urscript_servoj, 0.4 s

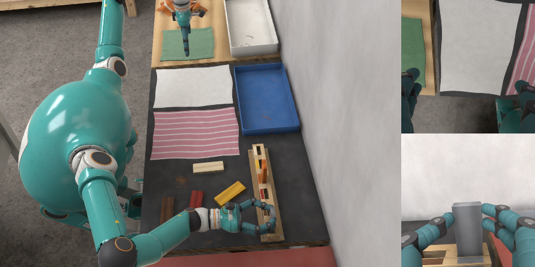R joints 91 101 -91 130 -33 -62 -142, 597 -363 105, 100 -3 -1, -3 -100 1, 35, tips 0 -27 145, 12 25 146, -12 25 146. L joints 61 123 -8 110 -55 100 -60, 381 393 217, 0 0 -100, 0 -100 0, 126, tips 0 75 145, 12 -74 147, -12 -74 147. Torso joints 334. Base. Camera 447 -1011 1201, -3 67 -74, 100 -5 -8
servoj([1.5819, 1.7683, -1.5929, 2.2679, -0.5820, -1.0790, -2.4842]) # right
rq_move(185) # right
set_thumb([0.000, -0.027, 0.145]) # right
set_index([0.012, 0.025, 0.146]) # right
set_middle([-0.012, 0.025, 0.146]) # right
servoj([1.0563, 2.1428, -0.1311, 1.9221, -0.9546, 1.7493, -1.0445]) # left
rq_move(0) # left
set_thumb([0.000, 0.075, 0.145]) # left
set_index([0.012, -0.074, 0.147]) # left
set_middle([-0.012, -0.074, 0.147]) # left
set_torso([0.334])
set_base([0.000, 0.000, 0.0000])

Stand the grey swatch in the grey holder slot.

servoj([1.5670, 1.7532, -1.5970, 2.2568, -0.6004, -1.0899, -2.4735]) # right
rq_move(214) # right
set_thumb([0.000, -0.011, 0.140]) # right
set_index([0.012, 0.014, 0.143]) # right
set_middle([-0.012, 0.014, 0.143]) # right
servoj([1.0549, 2.1423, -0.1296, 1.9217, -0.9549, 1.7495, -1.0444]) # left
